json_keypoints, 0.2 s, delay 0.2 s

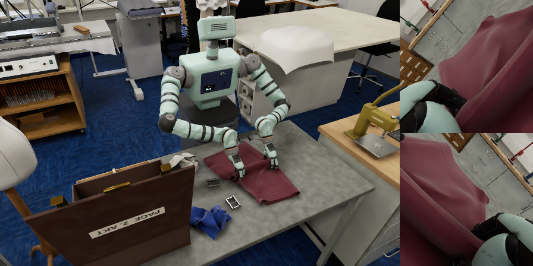R 536 -82 14, 2 0 -100, 100 1 2, 9, tips 14 33 101, 18 53 104, 4 56 104. L 534 96 16, 2 0 -100, -100 -1 -2, 42, tips 13 -12 105, 17 -64 105, 3 -69 105. Base. Camera 1268 -574 935, -74 30 -61, 39 92 -2
{"right": {"points": [533.4, -82.1, 133.9, 521.0, -82.5, 13.6, 550.3, -82.1, 14.2], "thumb": [14.4, 32.6, 101.1], "index": [17.7, 52.9, 103.5], "middle": [3.8, 56.2, 103.8]}, "left": {"points": [531.7, 96.0, 135.5, 502.8, 95.7, 15.0, 564.9, 96.3, 16.1], "thumb": [12.9, -12.1, 104.8], "index": [17.5, -64.5, 105.3], "middle": [3.3, -69.2, 104.8]}, "base": [0.0, 0.0, 0.000]}

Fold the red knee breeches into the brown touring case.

{"right": {"points": [533.8, -82.5, 129.3, 499.2, -83.3, 8.9, 571.0, -82.4, 9.7], "thumb": [12.9, 5.7, 103.9], "index": [17.5, 72.5, 105.0], "middle": [3.7, 72.4, 105.1]}, "left": {"points": [532.4, 96.3, 130.4, 524.7, 96.3, 10.2, 544.7, 96.5, 10.6], "thumb": [13.9, -33.9, 100.5], "index": [17.1, -47.6, 102.4], "middle": [3.4, -52.8, 102.9]}, "base": [0.0, 0.1, 0.000]}
